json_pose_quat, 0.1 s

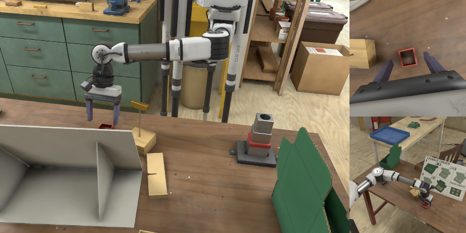R 562 -552 52, 22 -12 -97, -44 -90 1, 82. Base. Camera 1378 -547 609, -79 24 -56, 26 96 5
{"arm": {"position": [0.562, -0.552, 0.052], "rotation": [0.032, 0.966, -0.226, 0.122], "gripper": 0.082}, "base": [0.000, 0.000, 0.000]}

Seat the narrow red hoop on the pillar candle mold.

{"arm": {"position": [0.562, -0.550, 0.040]}}
